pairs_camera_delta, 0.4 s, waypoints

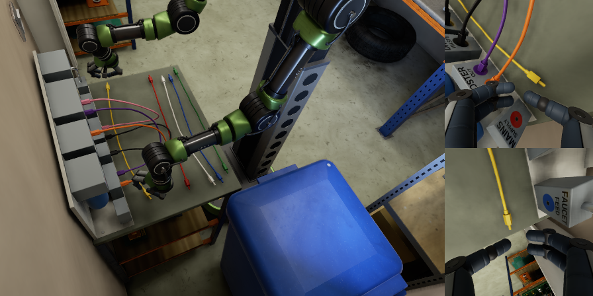R -500 -304 1311, -42 35 84, -90 -4 -44, 22, tips 0 -20 130, 12 19 131, -12 19 131. L -272 140 1083, -60 28 75, 69 65 31, 13, tips 0 15 129, 12 -14 131, -12 -14 131. Base. Camera 1084, 14 -52 -84

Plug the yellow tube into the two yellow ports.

R: position x=+0 y=+0 z=+0 grip=+1 thumb thumb_x=+0 thumb_y=+0 thumb_z=+0 index index_x=+0 index_y=+0 index_z=+0 middle middle_x=+0 middle_y=+0 middle_z=+0 | L: position x=+4 y=+0 z=-3 rotation rx=+2.6 ry=-8.6 rz=-24.6 grip=+1 thumb thumb_x=+0 thumb_y=+0 thumb_z=+1 index index_x=+0 index_y=+0 index_z=+0 middle middle_x=+0 middle_y=+0 middle_z=+0 | base forward=+0 left=+0 turn_left=+0.0
